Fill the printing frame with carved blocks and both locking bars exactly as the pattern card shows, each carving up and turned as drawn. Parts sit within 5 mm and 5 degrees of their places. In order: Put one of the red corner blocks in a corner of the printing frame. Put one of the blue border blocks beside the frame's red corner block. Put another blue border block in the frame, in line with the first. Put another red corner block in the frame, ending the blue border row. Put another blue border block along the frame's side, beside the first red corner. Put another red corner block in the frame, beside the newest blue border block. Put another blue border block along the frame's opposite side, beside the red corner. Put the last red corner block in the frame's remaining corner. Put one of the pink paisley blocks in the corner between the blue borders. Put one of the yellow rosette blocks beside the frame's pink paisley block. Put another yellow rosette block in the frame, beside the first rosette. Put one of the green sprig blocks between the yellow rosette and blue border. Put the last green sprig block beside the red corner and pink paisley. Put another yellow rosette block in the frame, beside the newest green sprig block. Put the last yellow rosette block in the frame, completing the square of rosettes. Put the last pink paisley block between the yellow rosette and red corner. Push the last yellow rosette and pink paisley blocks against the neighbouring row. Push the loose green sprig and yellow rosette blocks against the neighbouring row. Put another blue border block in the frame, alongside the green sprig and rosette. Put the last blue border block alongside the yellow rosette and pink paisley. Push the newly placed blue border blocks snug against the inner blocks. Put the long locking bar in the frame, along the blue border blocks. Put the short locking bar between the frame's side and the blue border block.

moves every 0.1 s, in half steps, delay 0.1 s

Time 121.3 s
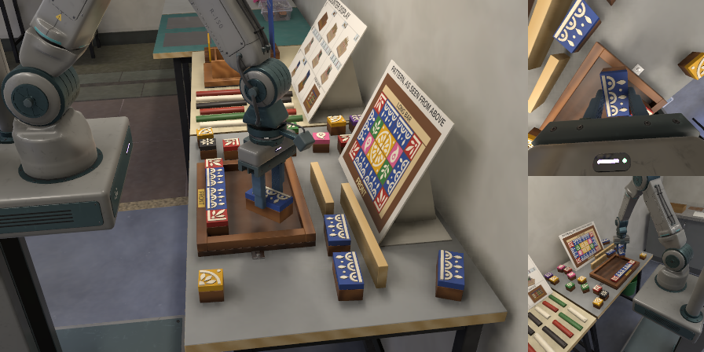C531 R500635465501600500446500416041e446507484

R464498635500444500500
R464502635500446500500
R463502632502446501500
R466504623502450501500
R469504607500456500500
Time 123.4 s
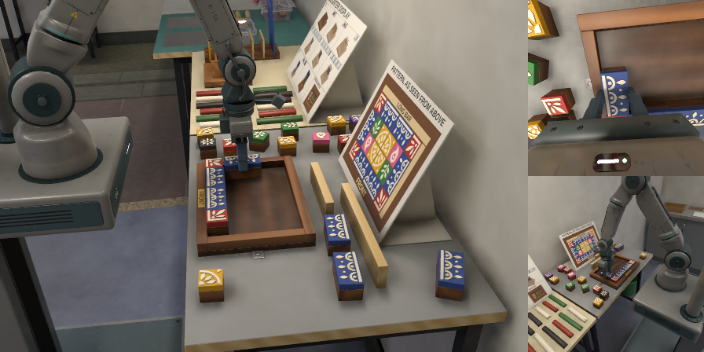C531 R486648513501600500512500401041e448511503

R497502500502500501515
R500502500500500500505
R500500500500500500500
hold
hold
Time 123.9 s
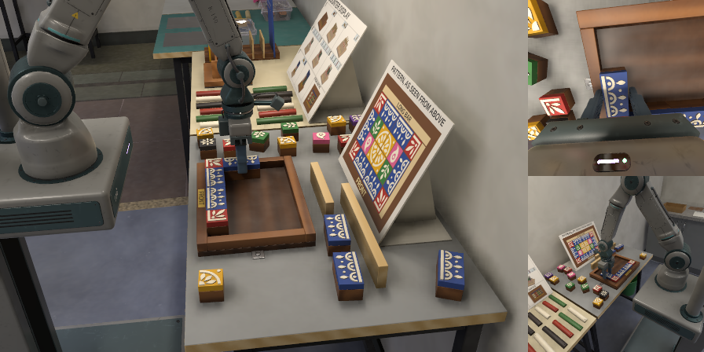C531 R486649514501600500512500401046e448511503

hold
hold
hold
R500488500
R500476500
R499462502
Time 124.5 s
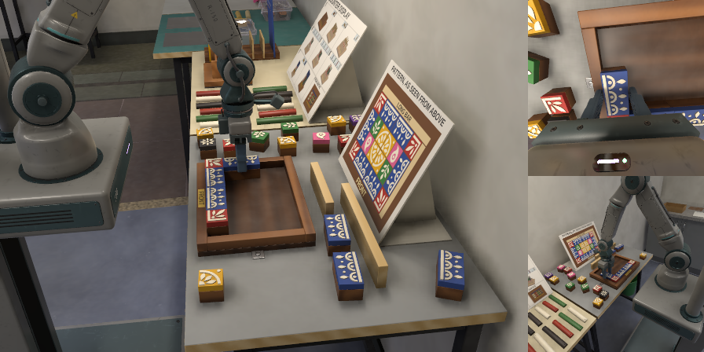C531 R486646514501600500512500401046e446509503

R498460506
R493468526
R488484551500500500507
R480496578
R475502597500498500500
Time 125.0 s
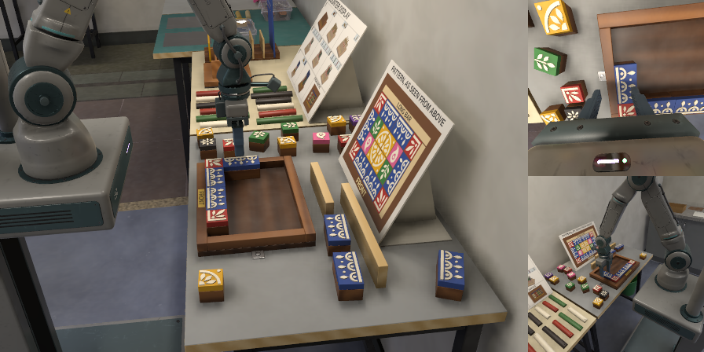C531 R483640523501600500512500401053e440506506

R475506600
R479508590
R485506564
R490504536
R495502515
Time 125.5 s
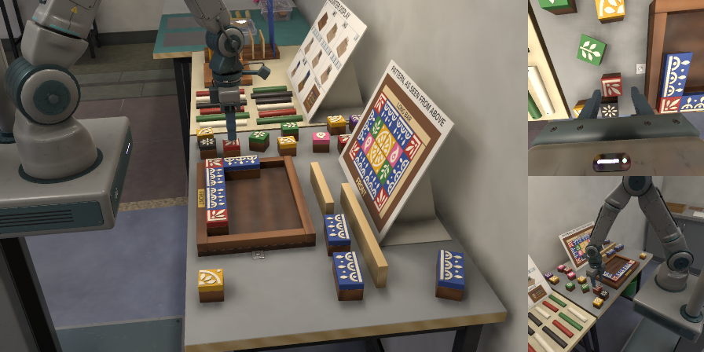C531 R478642542501600500513500401053e438509517

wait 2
R500500500
R500502500
R500518500
R500536500500498500500
R500546500
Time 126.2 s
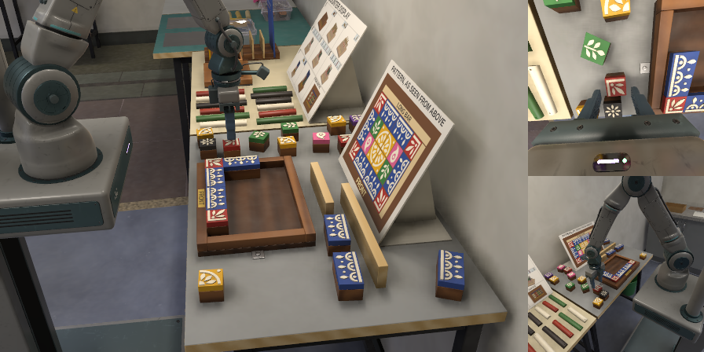C531 R478644543501600500513500401053e440511519

R500544500
R500528500
R501512498
R501502498
hold
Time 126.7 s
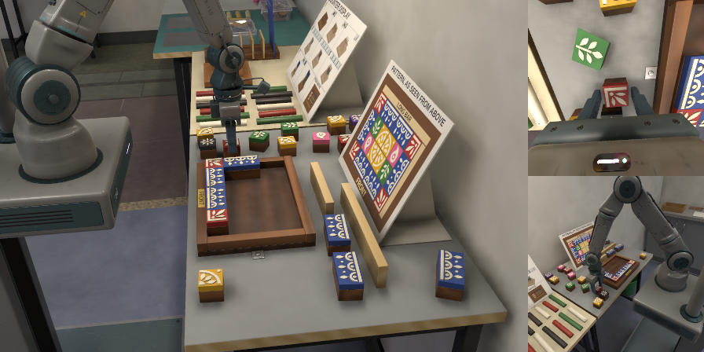C531 R478652543501600500513500401053e444514521

hold
R500500500500500500460
R500500500500500500460
R500500500500500500460
R500500500500500500490
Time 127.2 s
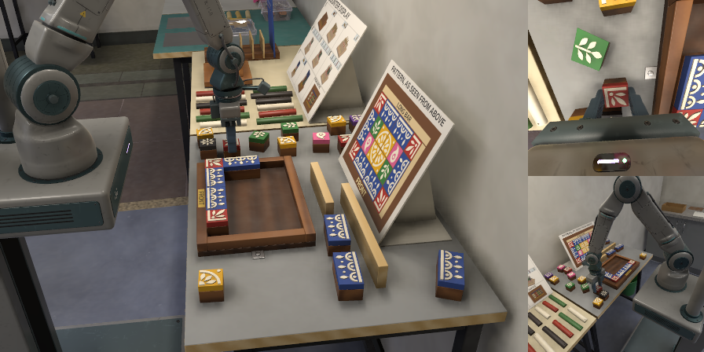C531 R478652543501600500514500401040e444515521

R500500500500500500490
R500500500500500500490
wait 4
R501480498
R504460495
R517442477
R535438456500502500500
R561442429
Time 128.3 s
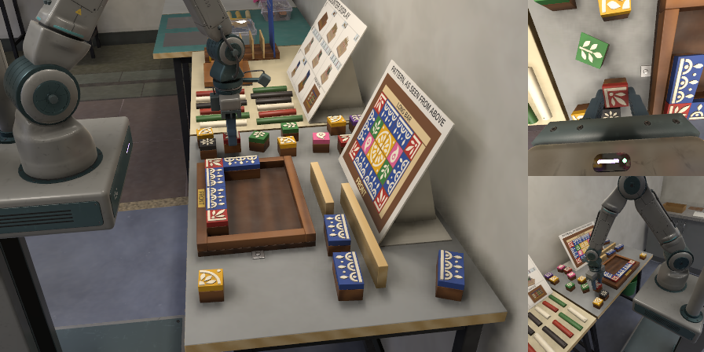C531 R480643540501600500513500401040e440509515

R578454409
R585474401
R577488410500502500500
R553498435
R531502461
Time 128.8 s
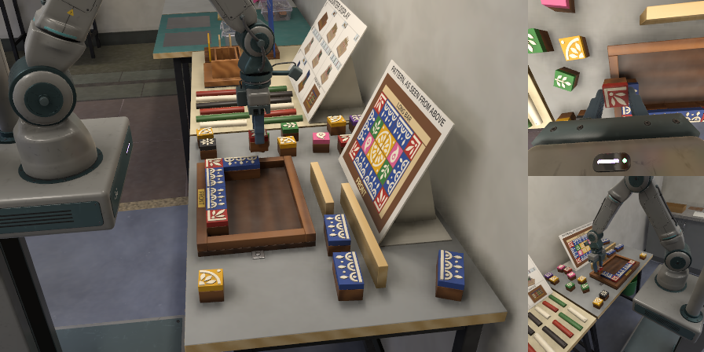C531 R499635518501600501512500401040e445508502

R514504483
hold
hold
hold
hold
hold
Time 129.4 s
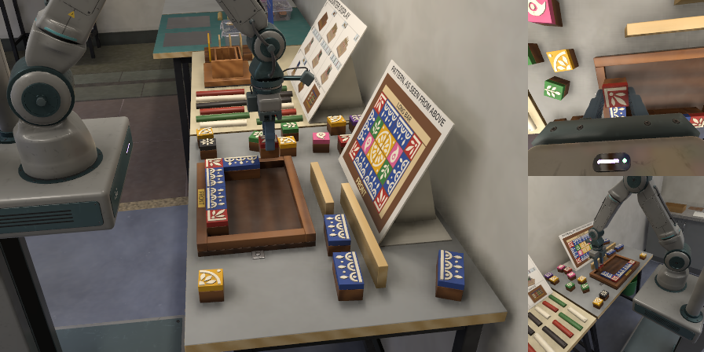C531 R502636515501600500512500401040e447509501

R500508500
R500520500
R500536500
R500546500
R500548500
R500542500
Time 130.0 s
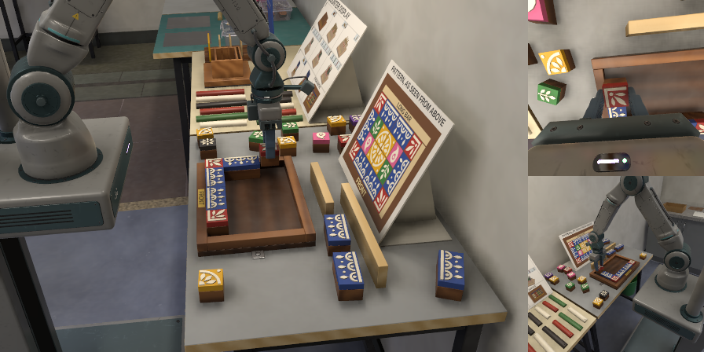C531 R502643515501600500512500401040e452514503

R496528502
R495514503
hold
R499502502500500500515
R500500500500500500505
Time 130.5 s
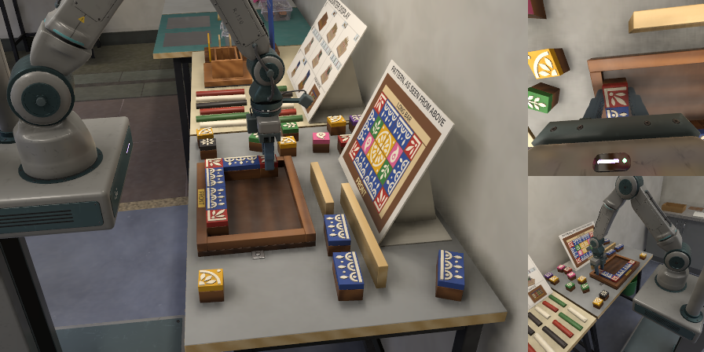C531 R501649515501600500512500401040e455516504

R500500500
hold
hold
hold
R500488500
R500474500
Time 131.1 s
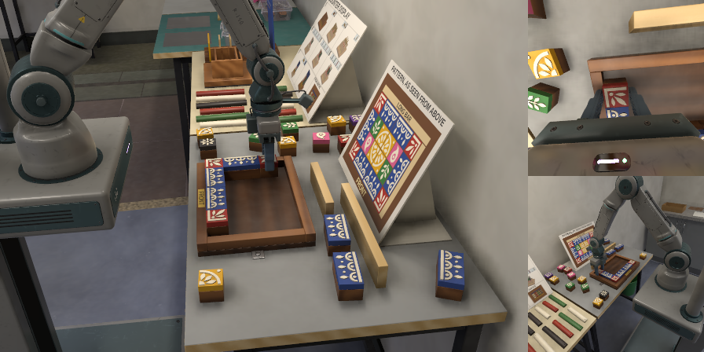C531 R501648515501600500512500401045e454515504

R500462497500498500500
R502458491500494500500
R515468473500482500500
R526484451500468500504
R541496422499450502500
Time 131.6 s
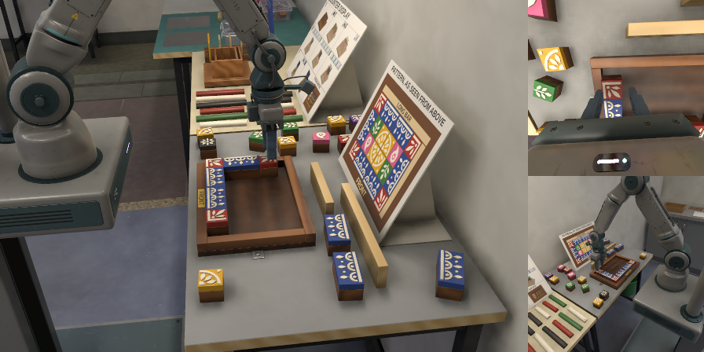C531 R504640510501600500524500403049e451511498

R549500403499436502500
R557500391500428500500
R558500389500426500500
R558500389500426500500
R557500391500426500500
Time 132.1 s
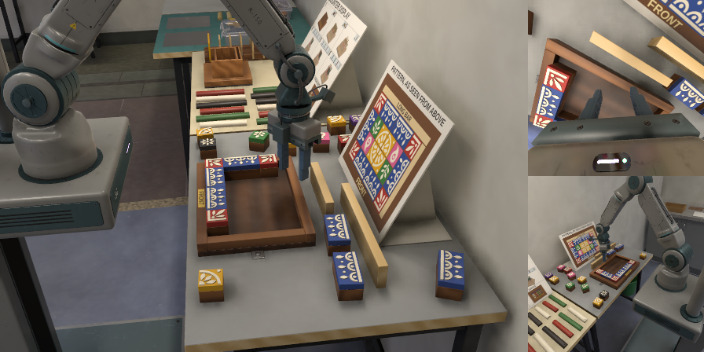C531 R518640484500600500575500434049e458516478

R557502388500426500500
R557504391500426500500
R552506400501430498500
R546506413500440497500
R532506438498458499500
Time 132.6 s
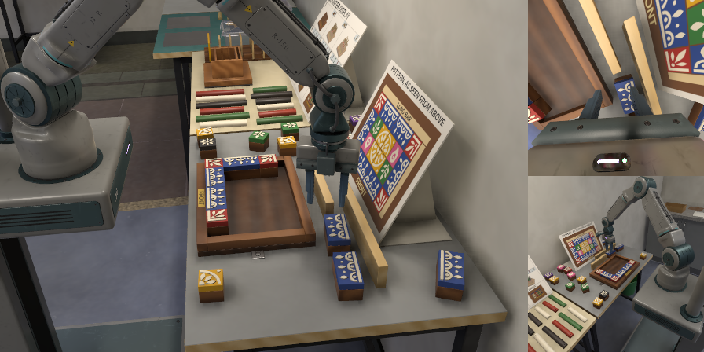C531 R531641457500600500599500490049e463526458

R520504464498474499500
R507502485
R502500494
R500500500500500500500
hold
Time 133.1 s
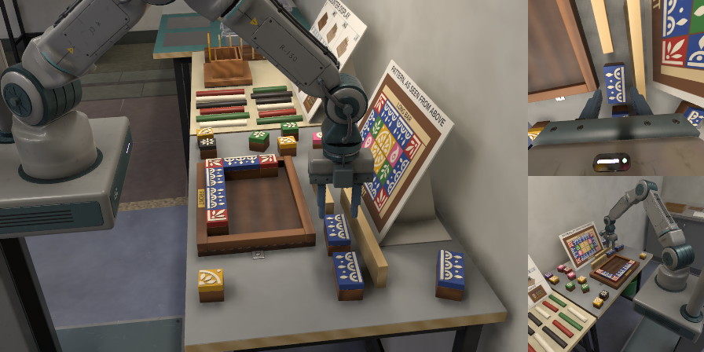C531 R534642452501600500600499501049e464529454

R500504500
R500520500
R500536500
R500546503
R499544502
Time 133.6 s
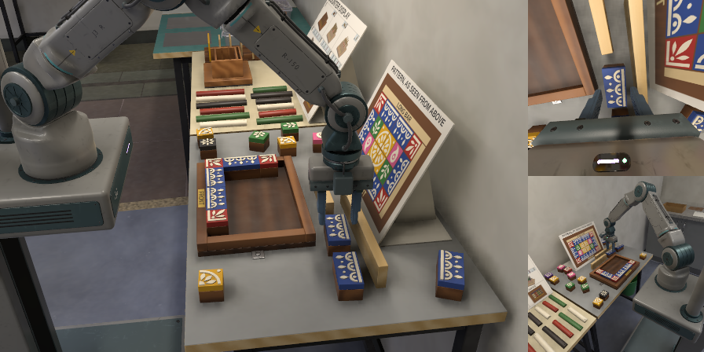C531 R534648452500600500600500502049e466532454

R500528500
R500512500
hold
R500500500
R500500500500500500460
R500500500500500500460
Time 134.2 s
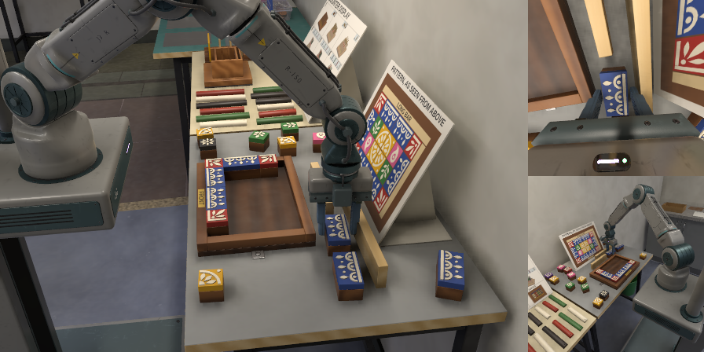C531 R534652453501600500600499501047e468534454

R500500500500500500460
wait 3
R498484499
R494466500500504500500
R483448504500518500500
R467444508500534500500
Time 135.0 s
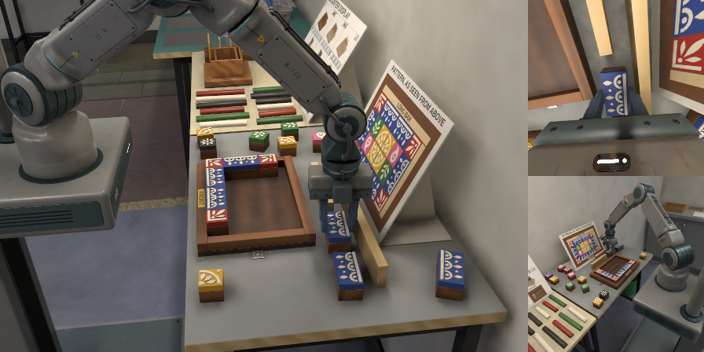C531 R533647453501600500600499499041e465530455

R443446511500558500500
R423452516500576500500
R411462518502588501500
R407472520502592501500
R407486520500594503500
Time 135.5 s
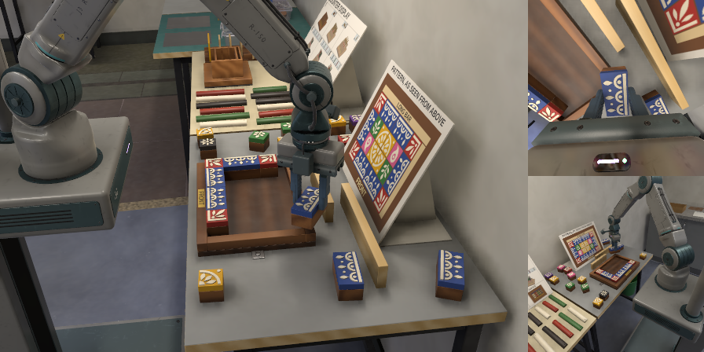C531 R516636456501600500582499443041e452513464

R408496518499594502500
R415504516500586500500
R426506516500574500500
R448504511502552501500
R469502505502532501500
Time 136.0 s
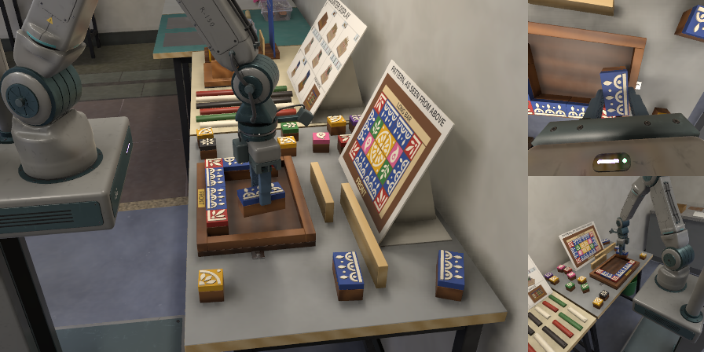C531 R495635461501600499522499402041e443506473

R486502501502516501500
hold
hold
hold
R500508500
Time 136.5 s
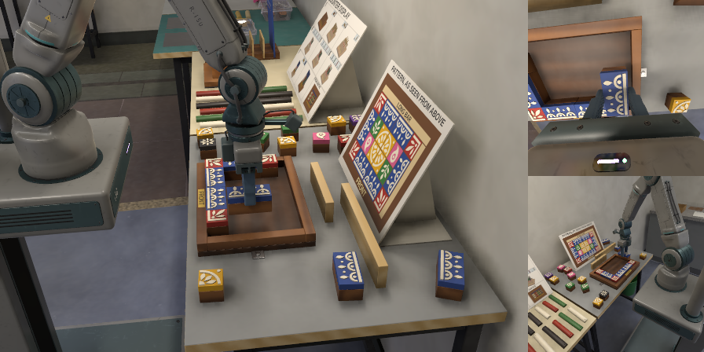C531 R492636461501600500511500401041e442505473

R500520500
R500536500
R500546500
R500548500
R500542500
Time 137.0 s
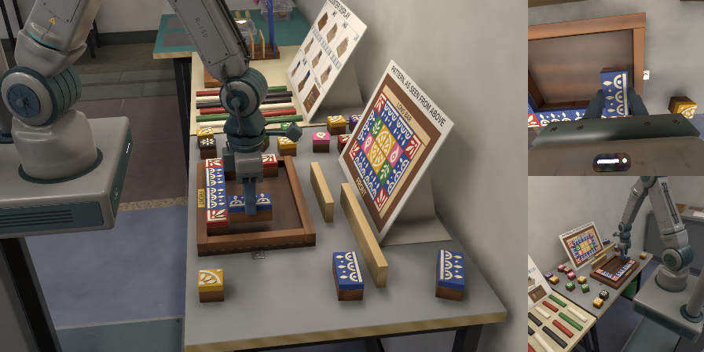C531 R492644461500600500512500401041e449510472

R497526500
R494512500
R496504499
R498502499500500500515
R500502500500500500505
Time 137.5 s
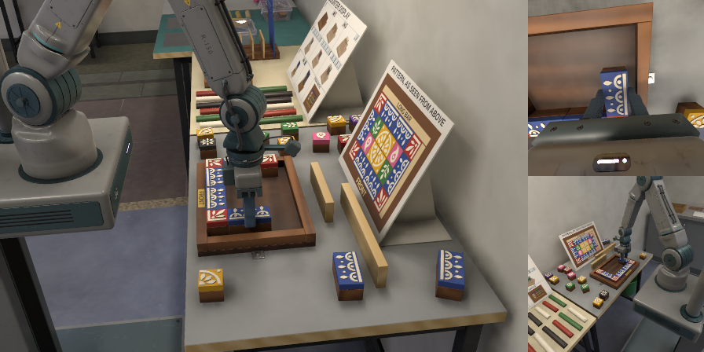C531 R492649461501600500512500401041e452512471

hold
hold
hold
hold
R500486500
R500474500
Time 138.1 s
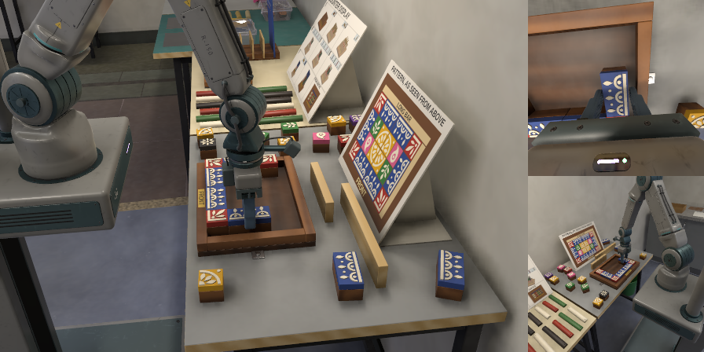C531 R492648461501600500512500401046e451512471

R499462502500498500500
R498460511499496502500
R496468539499488502500
R493482570499476502507
R494494605499464502500
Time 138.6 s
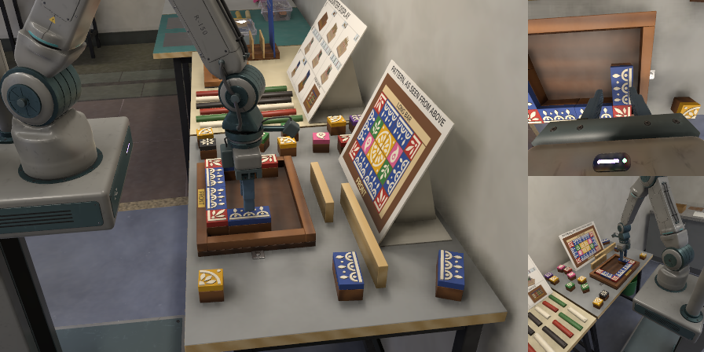C531 R491640468500600500520500402046e445507476

R497500626500456503500
R505500636500452503500
R516500632499450504500
R528500624497448503500
R539502618499448502500
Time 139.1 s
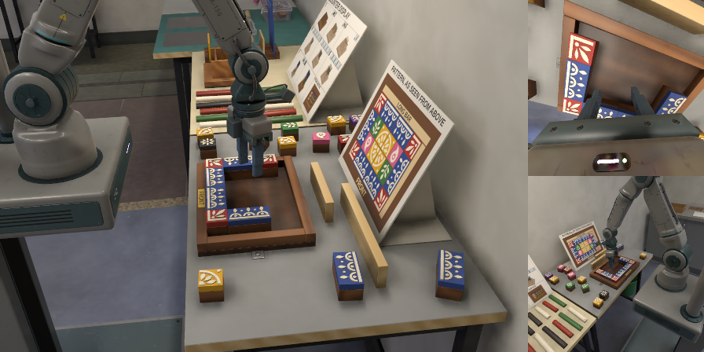C531 R493640501498600498559499419053e447508491

R549500608499450502500e531528550
R559500600499450502500
R571500592497450503500
R582500586497450503500
R594500578499450502500
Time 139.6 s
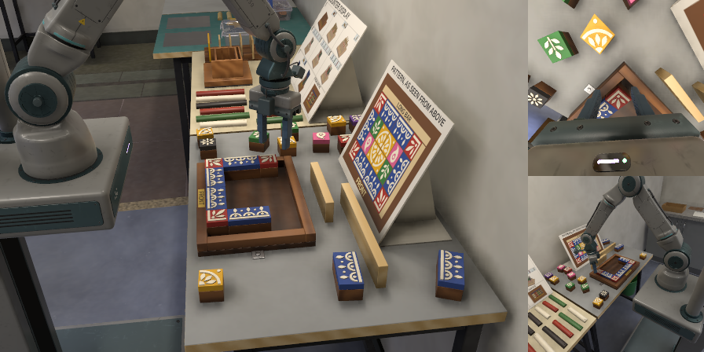C531 R509640527497600494588500453053e457517501

R603500570498450499500
R615502559497448500500
R625504554497450500500
R625506544498454499500
R616508534498460499500
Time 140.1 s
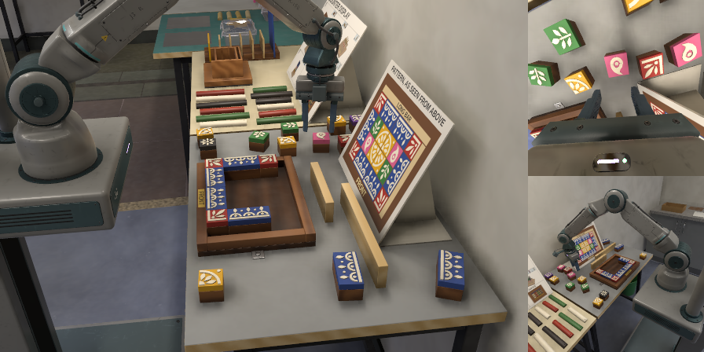C531 R538641542499600491600500495053e473538508

R585506520498472499500
R553506511498482499500
R524502502
hold
R501500498
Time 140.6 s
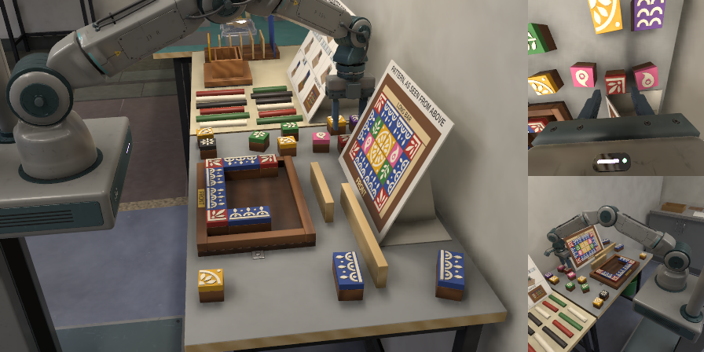C531 R551642545501599490600500510053e479551510

hold
R500502500
R500518500
R500538500
R498548499
R500542500
